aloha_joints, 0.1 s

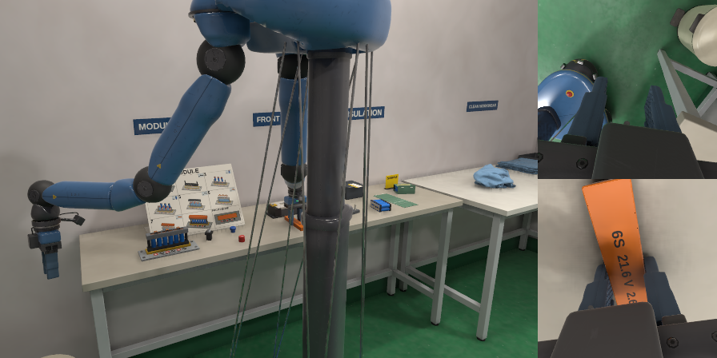R joints 68 -1 81 0 -80 -29, 205 -525 14, 0 0 -100, -63 -78 0, 34. L joints 20 27 64 -7 -92 46, 551 415 132, -6 10 -99, 91 -39 -9, 40. Torso joints 831. Base. Camera -446 994 645, 45 -86 -25, -89 -46 -1
[0.349, 0.468, 1.112, -0.117, -1.598, 0.810, 0.43, 1.185, -0.024, 1.414, -0.002, -1.391, -0.503, 0.36, 0.831, 0.000, 0.000, 0.000]

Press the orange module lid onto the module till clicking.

[0.349, 0.468, 1.112, -0.117, -1.598, 0.810, 0.43, 1.185, -0.025, 1.416, -0.002, -1.392, -0.503, 0.28, 0.831, 0.000, 0.000, 0.000]
